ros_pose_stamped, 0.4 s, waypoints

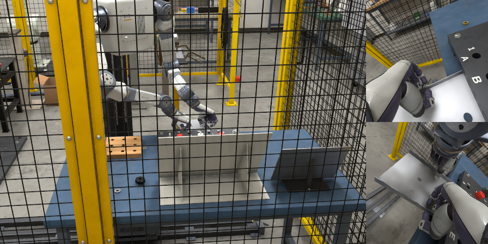R 387 81 1, -5 2 -100, 39 92 0, 6, tips 18 32 106, 18 62 108, 6 43 73, -10 41 62, -22 40 57. L 445 219 2, 25 -11 -96, -39 -92 1, 6, tips 18 -32 107, 18 -62 108, 6 -43 72, -10 -41 63, -22 -40 56. Base. Camera 1787 -1134 910, -68 60 -42, 66 75 0
right_pose: {position: {x: 0.3874, y: 0.0806, z: 0.0012}, orientation: {x: -0.197, y: -0.980, z: -0.006, w: 0.026}}
right_gripper: {position: 0.0059}
right_thumb: {thumb_x: 0.0181, thumb_y: 0.0319, thumb_z: 0.1062}
right_index: {index_x: 0.0184, index_y: 0.0621, index_z: 0.1081}
right_middle: {middle_x: 0.0064, middle_y: 0.0434, middle_z: 0.0729}
right_ring: {ring_x: -0.0101, ring_y: 0.0412, ring_z: 0.0617}
right_little: {little_x: -0.0219, little_y: 0.0400, little_z: 0.0570}
left_pose: {position: {x: 0.4447, y: 0.2192, z: 0.0019}, orientation: {x: 0.971, y: -0.194, z: 0.136, w: 0.030}}
left_gripper: {position: 0.0058}
left_thumb: {thumb_x: 0.0180, thumb_y: -0.0320, thumb_z: 0.1066}
left_index: {index_x: 0.0178, index_y: -0.0622, index_z: 0.1079}
left_middle: {middle_x: 0.0064, middle_y: -0.0433, middle_z: 0.0724}
left_ring: {ring_x: -0.0102, ring_y: -0.0414, ring_z: 0.0629}
left_little: {little_x: -0.0220, little_y: -0.0399, little_z: 0.0560}
base: {forward: 0.0000, left: 0.0000, turn_left: 0.000}

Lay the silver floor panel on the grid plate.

right_pose: {position: {x: 0.3226, y: 0.1063, z: 0.0024}, orientation: {x: -0.200, y: -0.971, z: 0.025, w: -0.130}}
right_gripper: {position: 0.0057}
right_thumb: {thumb_x: 0.0171, thumb_y: 0.0320, thumb_z: 0.1062}
right_index: {index_x: 0.0185, index_y: 0.0628, index_z: 0.1081}
right_middle: {middle_x: 0.0065, middle_y: 0.0436, middle_z: 0.0743}
right_ring: {ring_x: -0.0101, ring_y: 0.0399, ring_z: 0.0657}
right_little: {little_x: -0.0211, little_y: 0.0391, little_z: 0.0594}
left_pose: {position: {x: 0.3658, y: 0.2521, z: -0.0004}, orientation: {x: 0.970, y: -0.199, z: 0.137, w: 0.027}}
left_gripper: {position: 0.0054}
left_thumb: {thumb_x: 0.0180, thumb_y: -0.0321, thumb_z: 0.1066}
left_index: {index_x: 0.0179, index_y: -0.0629, index_z: 0.1075}
left_middle: {middle_x: 0.0064, middle_y: -0.0433, middle_z: 0.0738}
left_ring: {ring_x: -0.0102, ring_y: -0.0403, ring_z: 0.0657}
left_little: {little_x: -0.0213, little_y: -0.0386, little_z: 0.0600}
